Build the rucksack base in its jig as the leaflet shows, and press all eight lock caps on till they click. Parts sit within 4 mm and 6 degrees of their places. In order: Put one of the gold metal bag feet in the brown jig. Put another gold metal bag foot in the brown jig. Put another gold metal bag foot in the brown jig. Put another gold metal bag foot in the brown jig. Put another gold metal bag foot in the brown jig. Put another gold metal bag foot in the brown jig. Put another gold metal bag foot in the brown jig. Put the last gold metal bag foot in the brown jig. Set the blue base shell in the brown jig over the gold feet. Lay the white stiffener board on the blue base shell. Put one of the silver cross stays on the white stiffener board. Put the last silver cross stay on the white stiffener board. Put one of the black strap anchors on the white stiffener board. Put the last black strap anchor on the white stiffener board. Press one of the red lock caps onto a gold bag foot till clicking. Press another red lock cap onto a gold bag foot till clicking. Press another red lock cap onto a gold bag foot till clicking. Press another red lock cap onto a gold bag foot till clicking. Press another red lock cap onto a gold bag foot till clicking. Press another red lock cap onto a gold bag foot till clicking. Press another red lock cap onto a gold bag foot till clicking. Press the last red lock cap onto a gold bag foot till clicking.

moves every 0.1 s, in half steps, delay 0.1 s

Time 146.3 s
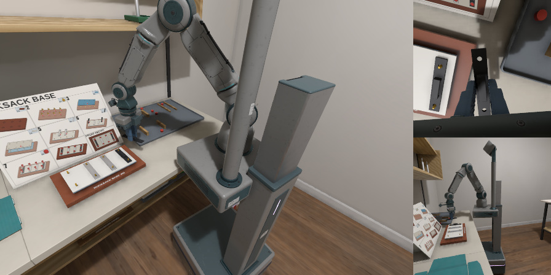C535 R424629431500600500540500592019e478502418

R428496390500518500500
R428496388500520500500
R428496390500520502500
R428496390500518502500
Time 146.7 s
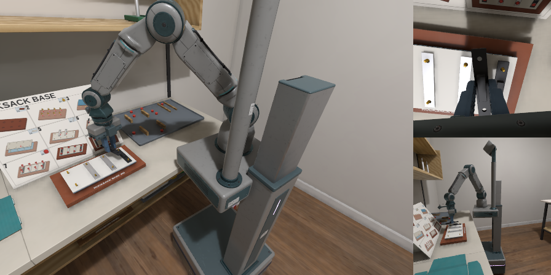C535 R408628408501600500552499585019e472509405

R430498390500518502500
R434500399500518500500
R441504409498516500500
R459514437498510500500
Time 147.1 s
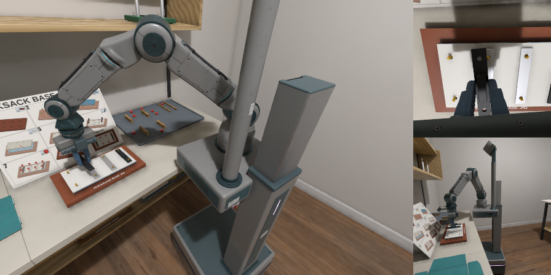C535 R394627386500600501563499578019e466520393

R477522464500506502500
R491518485
hold
hold
